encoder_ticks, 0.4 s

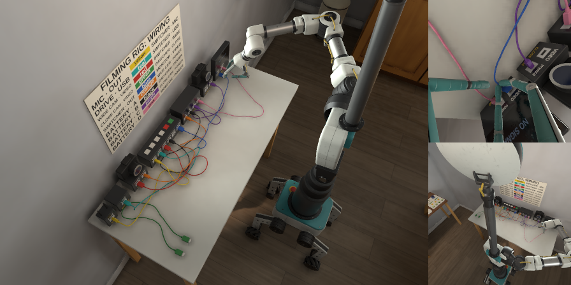R joints 113 62 -112 98 -100 55 -150, 677 -294 44, 48 7 -87, 86 14 49, 15, tips 0 -29 167, 6 2 199, -6 0 199. Torso joints 247. Base. Camera 146 858 1367, 25 -47 -85, -88 -47 0
3329,2754,772,3158,914,2671,347,15,0,-29,167,6,2,199,-6,0,199,247,0,0,2048

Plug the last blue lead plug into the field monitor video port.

3326,2747,775,3145,920,2669,340,27,0,-29,167,-15,-3,191,15,-3,191,247,0,0,2048
